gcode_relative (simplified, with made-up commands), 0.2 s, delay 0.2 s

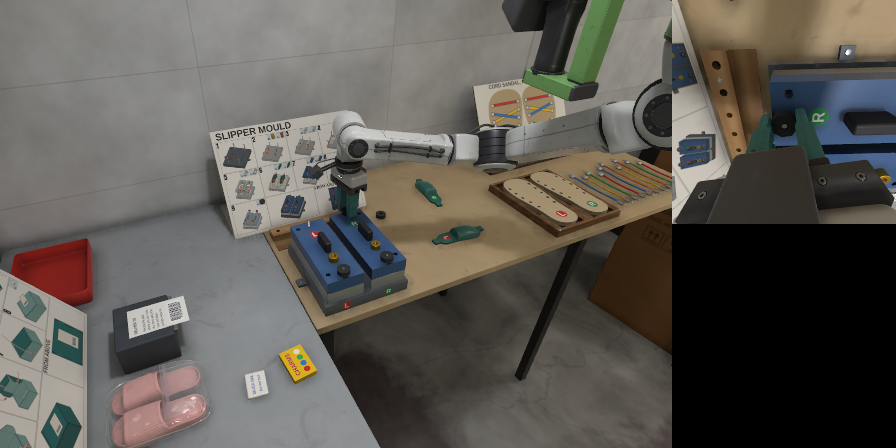R 807 360 83, 0 0 -100, -98 -20 0, 29. Base. Camera -56 762 717, 75 -32 -58, -39 -92 1

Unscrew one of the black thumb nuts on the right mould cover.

G91 G1 X0.5 Y0.1 Z0.1 A0.0 B0.0 C25.1 S19.7
